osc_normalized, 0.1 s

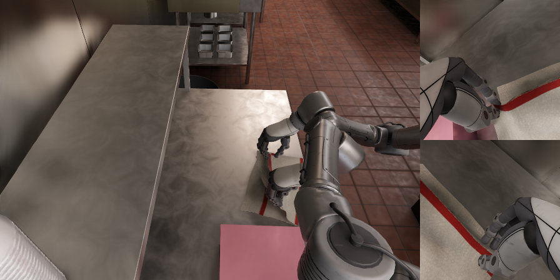R 427 -455 37, 1 0 -100, 100 0 1, 17, tips 16 34 134, 25 67 135, 6 67 135, -11 68 132. L 437 -248 89, 1 0 -100, -100 1 -1, 0, tips 18 -46 132, 26 -58 135, 3 -54 134, -11 -51 131. Camera 616 230 787, 3 -71 -71, -100 -4 0

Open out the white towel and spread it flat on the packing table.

[0.003, 0.009, 0.011, 0.016, 0.003, 0.007, 0.37, -0.003, -0.021, 0.000, 0.000, 0.021, 0.000, 0.000, 0.024, 0.000, 0.000, 0.024, 0.000, 0.000, 0.000, 0.000, 0.000, 0.000, 0.000, 1.00, 0.000, 0.000, 0.000, 0.000, 0.000, 0.000, 0.000, 0.000, 0.000, 0.000, 0.000, 0.000]
